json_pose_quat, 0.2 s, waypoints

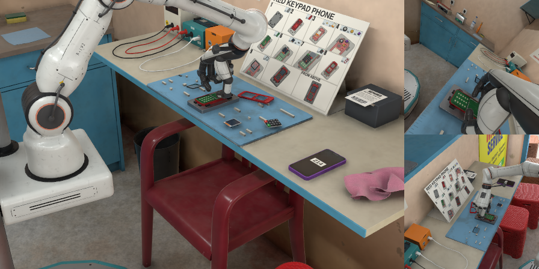R 590 88 35, -5 0 -100, -15 99 1, 21, tips 24 37 155, 24 96 156, 9 63 99, -15 58 86, -31 56 78. Base. Camera -131 -1332 791, 37 79 -49, 90 -44 -2
{"arm": {"position": [0.590, 0.088, 0.035], "rotation": [0.027, 0.077, -0.997, -0.001], "gripper": 0.021, "thumb": [0.024, 0.037, 0.155], "index": [0.024, 0.096, 0.156], "middle": [0.009, 0.063, 0.099], "ring": [-0.015, 0.058, 0.086], "little": [-0.031, 0.056, 0.078]}, "base": [0.000, 0.000, 0.000]}

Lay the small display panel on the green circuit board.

{"arm": {"position": [0.591, 0.089, 0.056], "thumb": [0.025, 0.038, 0.155], "middle": [0.009, 0.062, 0.105], "ring": [-0.014, 0.056, 0.091], "little": [-0.030, 0.056, 0.084]}}
